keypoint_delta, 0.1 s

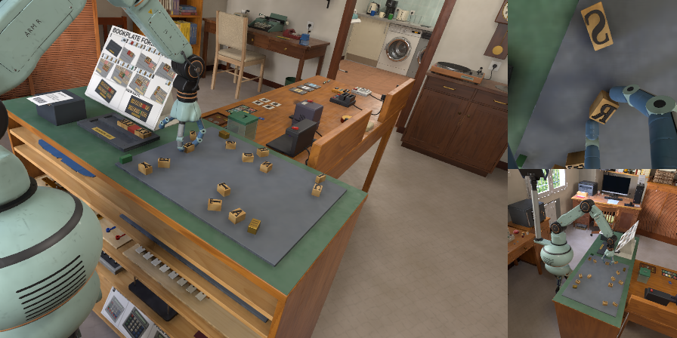R -150 522 978, 0 100 0, 81 0 -59, 101, tips 0 -111 126, 28 16 146, -28 16 147. Base. Camera 1412, 7 51 85, 99 -14 0

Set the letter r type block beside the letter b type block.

R500500500504500497496500503t500500500i497498501m504498500
